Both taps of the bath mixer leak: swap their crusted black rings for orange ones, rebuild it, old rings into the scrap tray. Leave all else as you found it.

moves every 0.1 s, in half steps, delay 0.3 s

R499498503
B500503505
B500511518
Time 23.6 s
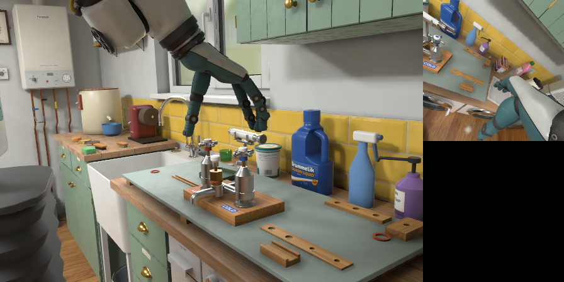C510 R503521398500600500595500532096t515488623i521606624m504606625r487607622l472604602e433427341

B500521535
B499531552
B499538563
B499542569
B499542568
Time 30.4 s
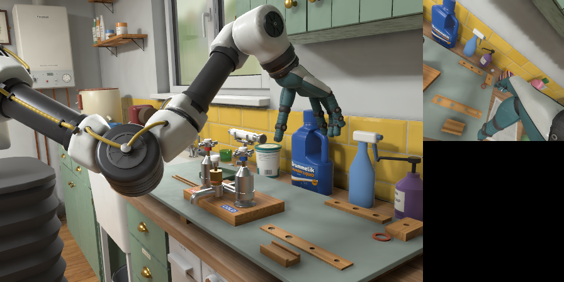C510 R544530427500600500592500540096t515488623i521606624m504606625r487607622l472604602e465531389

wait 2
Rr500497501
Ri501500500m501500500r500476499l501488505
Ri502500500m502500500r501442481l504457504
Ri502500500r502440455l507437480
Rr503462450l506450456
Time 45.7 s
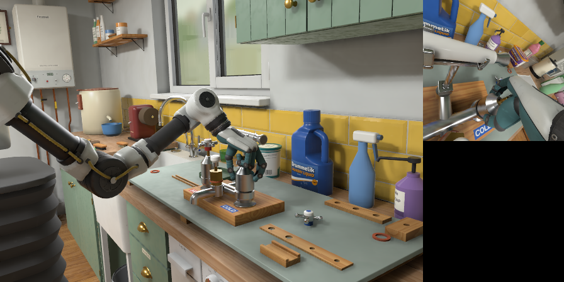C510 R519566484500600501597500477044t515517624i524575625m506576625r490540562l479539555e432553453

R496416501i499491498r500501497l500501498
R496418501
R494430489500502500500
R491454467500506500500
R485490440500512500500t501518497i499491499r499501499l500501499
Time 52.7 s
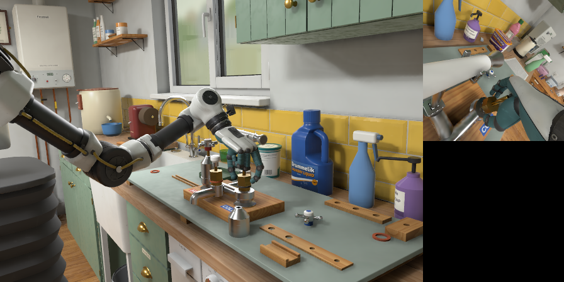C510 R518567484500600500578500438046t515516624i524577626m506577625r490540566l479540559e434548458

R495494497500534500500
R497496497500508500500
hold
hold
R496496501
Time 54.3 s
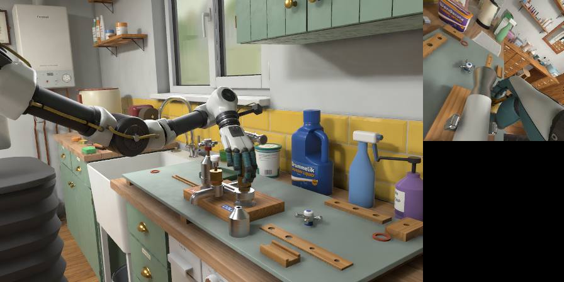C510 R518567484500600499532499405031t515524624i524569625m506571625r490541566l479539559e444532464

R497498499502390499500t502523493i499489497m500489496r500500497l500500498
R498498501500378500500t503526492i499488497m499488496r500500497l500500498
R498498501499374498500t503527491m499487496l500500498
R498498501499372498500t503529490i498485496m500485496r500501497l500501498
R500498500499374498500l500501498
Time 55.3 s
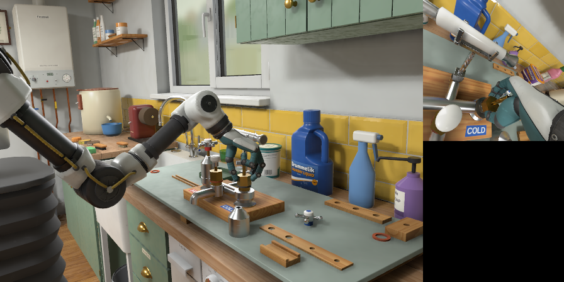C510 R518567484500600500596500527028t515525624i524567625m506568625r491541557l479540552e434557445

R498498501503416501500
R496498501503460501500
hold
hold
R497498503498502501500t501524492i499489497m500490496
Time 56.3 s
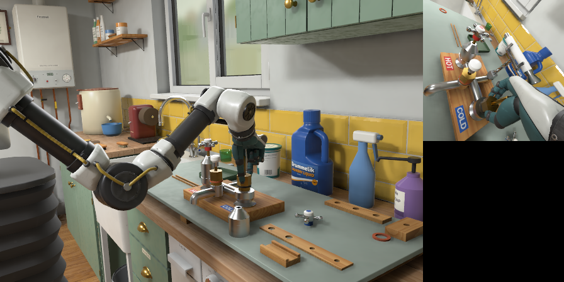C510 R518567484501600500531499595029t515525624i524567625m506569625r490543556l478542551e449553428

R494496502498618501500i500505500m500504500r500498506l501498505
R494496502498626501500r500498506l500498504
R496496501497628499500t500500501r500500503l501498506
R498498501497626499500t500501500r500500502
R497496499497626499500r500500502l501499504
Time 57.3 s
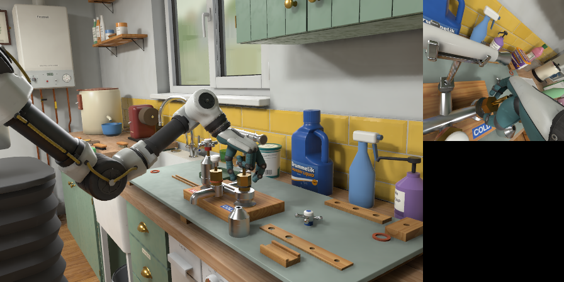C510 R518567484500600501596501473043t515518624i524575625m506576625r490540564l479539559e432553453

R497494499500582500500
R497494497500548500500
hold
hold
hold
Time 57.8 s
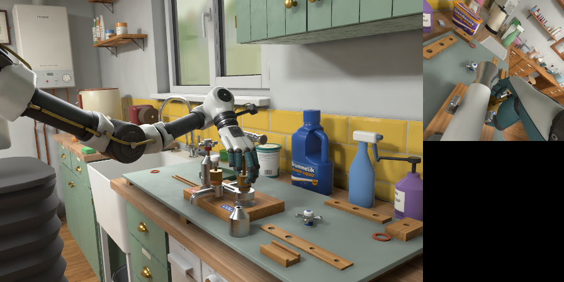C510 R518567485500600500538500408043t515518624i524575625m506576625r490540566l479539560e443534464

Rt500506500i500495500m500495500
Rt500502500i499500500m500499500
Rt500509499i499496500m500496500r500500499l500501499
Rt500504500i500496500m500496500r500500501l500501500
Rt500499500i500496500
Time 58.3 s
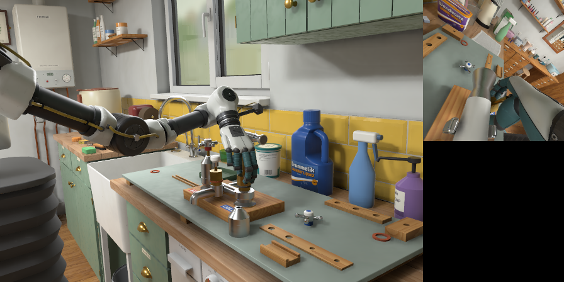C510 R518567484500600500531500405041t515519624i524574625m506575625r490540566l479539560e444532464

Ri500496500m500496500r500500501l500500501
Ri500496500m500496500
Rt500503500i500499500m500499500
Rt500511498i500498499m500497498r500500498l500500498
Rt501517497i499495499m500495498r500500497l501500497
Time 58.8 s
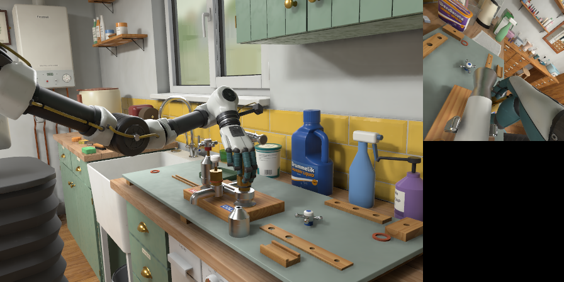C510 R518567484500600500532500405033t515521624i523569625m506569625r490540566l479539560e444532464

R496496501499494498500t501516496i499493498m500494497r500500497
R496496501499460498500t501516496i499492498m500492497r500500497l501501497
R496496499500424500500i499491498m500491497r500500497
R496496499500396500500r500500497l500500498
R497496499500382500500t500517496r500500497l500500498
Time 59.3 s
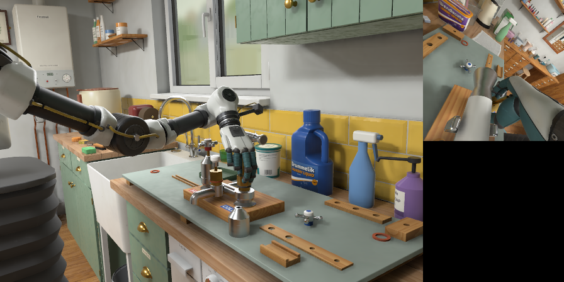C510 R518567484500600500532500405029t516524624i523568625m506568625r490540564l479539557e444532464

R497496499500374500500t500519495i499491497m500491497l500500498
R497496499500374500500t500521494i499490497m500490497r500501497l500501498
R497496499499374498500t500522494i499489497l500501498
R497496499499372498500m500490497
R497496499502372499500r499501498l500501498
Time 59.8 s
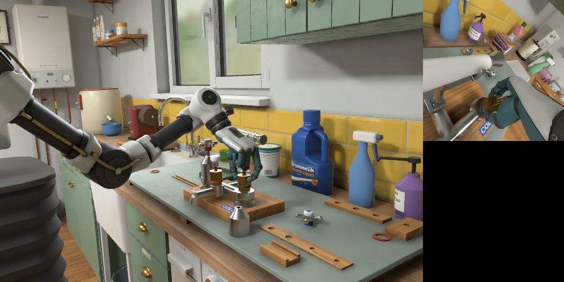C510 R518567484499600500591501458028t516524624i524567625m506567624r490540560l479540554e433550456

R498496501500376500500
R498496501500374500500
R498496501500374500500i498490497r500502499
R499496498503396501500
R499496498503442501500
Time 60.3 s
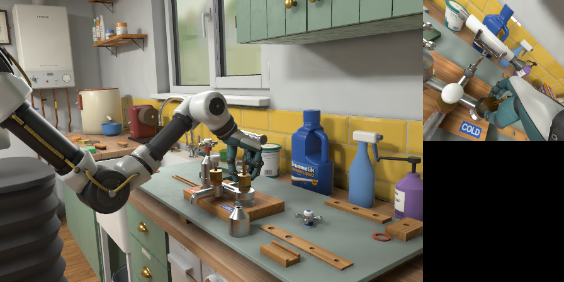C510 R518567484500600500583500556028t516524624i524567625m506567625r490542556l478542551e438558438

R500496500501480502500
R498496501
hold
Rt499517496i499493498m500492497
R499496498501502502500t500506499i500498499m500497499
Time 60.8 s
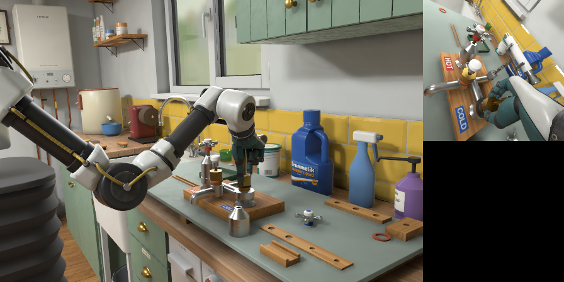C510 R518567484501600500531499595028t516524624i524567625m506567625r490543556l478542551e449553428

R499496498500504500500t500499500i500501500m500501500
R497496499500506500500t500497500i500503500m500503500
R498496501500514500500t500495500i500505500m500505500
R498496501500550500500t499495500i499507500m500507500r500498504l500498504
R496498501500590500500t499497500l500499503
R494498502500618500500t499499500m500503500r500498507l501498506
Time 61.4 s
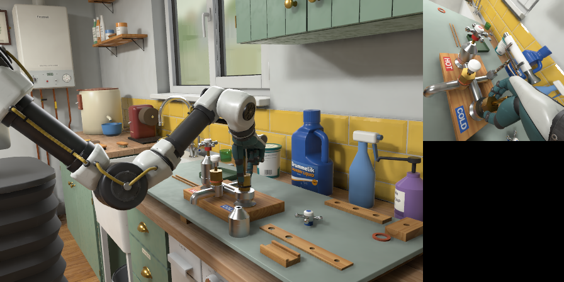C510 R518567484500600500533500595032t517522624i525569625m506569625r490543556l478542551e449553428

R492496502500624500500r500500504l501499503
R494494502497626499500t499501500r500500502l500500502
R496496501498626501500r500500502l500500502
R498498501498628501500
R498496501497626499500r500500502
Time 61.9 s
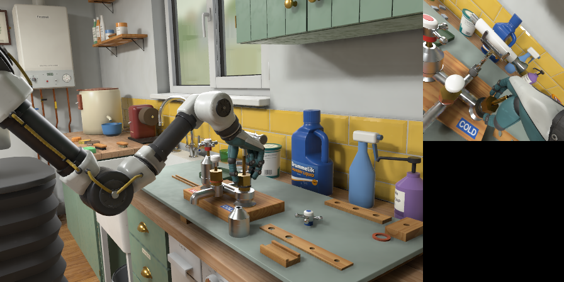C510 R518567484500600501585500552043t516518624i524576625m506576625r490541562l479539556e437558439

R496496501497626499500r500500502l500500502
R496494501497624499500
R498496501497616499500l501500501
R498496501498608501500r500499501
R497496499500584500500
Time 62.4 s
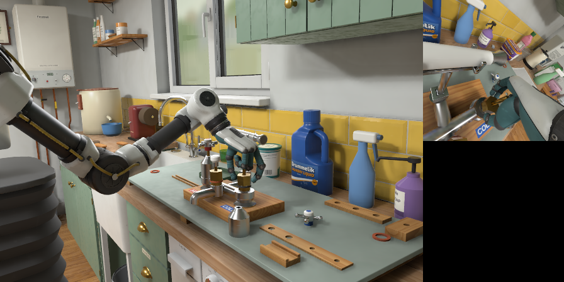C510 R518567484500600501589501454042t515518624i524576625m506576625r490541565l478539558e433550456

R497494499499546498500
R496496499
hold
hold
Rt500505500i500495500m500494500
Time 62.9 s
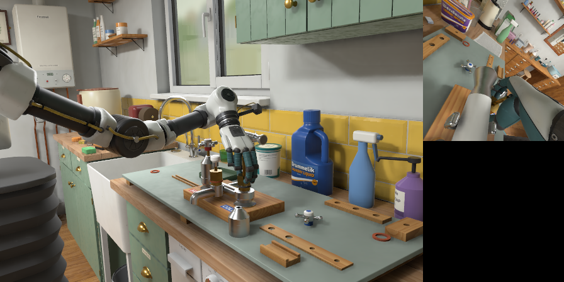C510 R519567484500600500532500405042t515518624i524576625m506576625r490540566l479539560e444532464

Ri500490500m500490500
Rt500505500m500495500
Rt500504500i500496500m499500500
Rt500501500i499500500m500499500
Rt501509498i499496499m500494498r500500498l500500499
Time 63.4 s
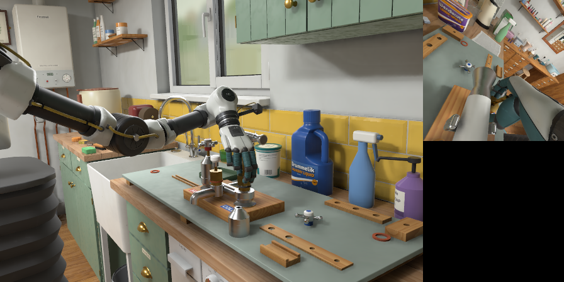C510 R518567484500600499532499405034t515522624i524571625m506571625r490540566l479539560e444532464

Rt501517496i499491498m500490497r500500497l500500497
Rt502522494i499488497m500488496r500500497
R496496499500494500500r500500497l501500497
R496496501500462500500t502522494i499487497m499488496r500500497
R496496501500424500500r500500497l501501498
R496496501500394500500r500500497l500500498
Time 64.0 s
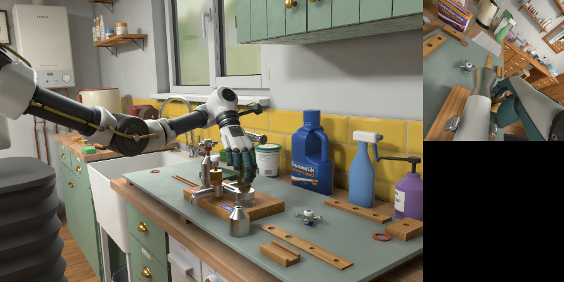C510 R518567484500600499532499405029t515525624i523569625m506569625r490540564l479539557e444532464

R496496501500382500500l500500498
R496498501500374500500t501522493r500501497l500500498
R496498499500372500500
R496498499500372500500
R497498499502372499500r499501499l500501499
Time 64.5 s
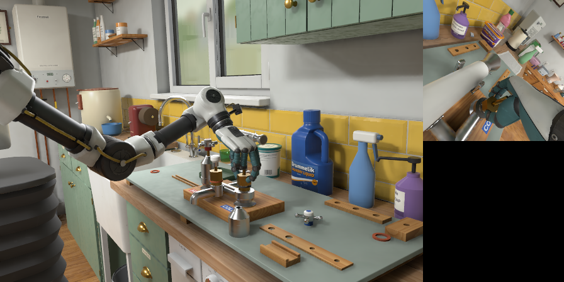C510 R518567484500600500580500440028t516525624i524568626m506568625r490540560l479540554e435547459

R497498499502372499500
R497496499502376499500
R497498499500376500500r500501499l500501499
R497498499500374500500
R497496499500398500500
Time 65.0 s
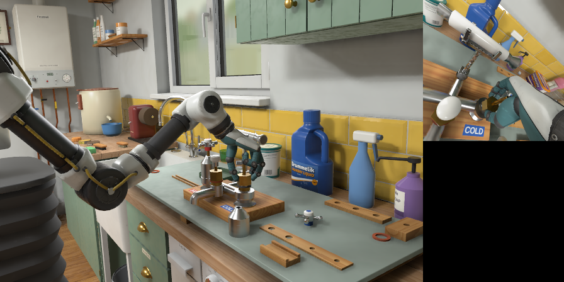C510 R518567484500600500592500538028t516525624i524568626m506568625r490541557l479541552e435558442

R497496499503442501500
hold
hold
hold
hold
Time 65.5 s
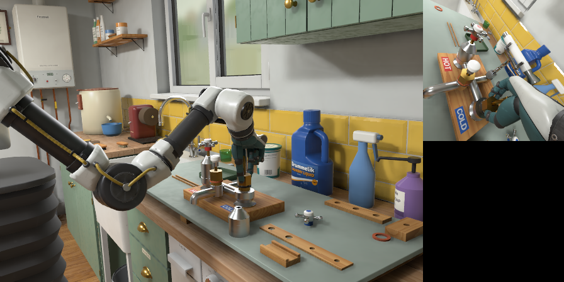C510 R518567484501600500532499595028t516525624i524568626m506568625r490542556l478542551e449553429

hold
R499498496
hold
Rt499522493m500489496r500501499
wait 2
R497498499498502501500t499511497i499494498m500494498
R497498499498504501500t501500500i499500500m499500500r500499500
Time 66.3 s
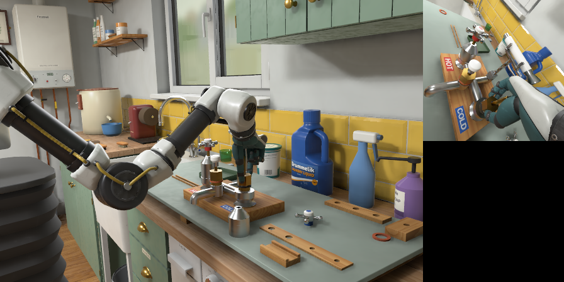C510 R518567484500600501531499595028t516525624i524568626m506568625r490542556l478542551e449553428

Rt500498500i500502500m500502500
R497496499499512498500t500496500i500504500m500504500
R497498499499550498500t500494500i500506500m500506500r500499502l500499501
R496498501500592500500t499495500i500506500m500505500r500499504l501497503
R494496502500618500500i500503500m500503500r500499507l501498505
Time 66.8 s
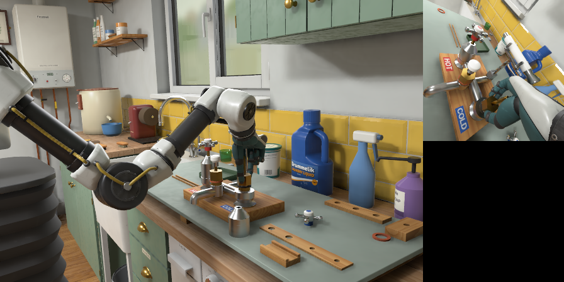C510 R518567484500600501533500595033t516523624i524571626m506571626r490542556l478542551e449553428

R495494504500624500500l500499503
R495494504497626499500i500499500r500499504l500500502
R497496503498626501500m500499500r500500502l500500502
R498496501497626499500r500500502
R498496501499626498500r500500502
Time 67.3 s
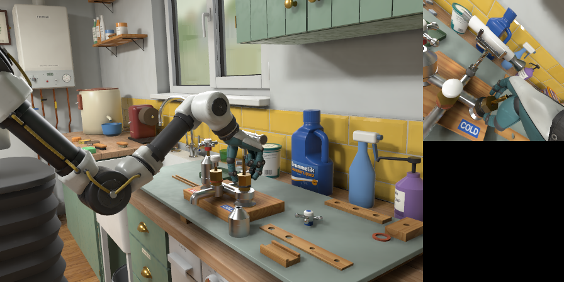C510 R518567484500600501590500543043t515518624i524576626m506576626r490540563l478539555e437558438

R498496501497626499500l500500502
R496494501497624499500
R498494501497618499500
R498494501499610498500l501500501
R497494499500582500500
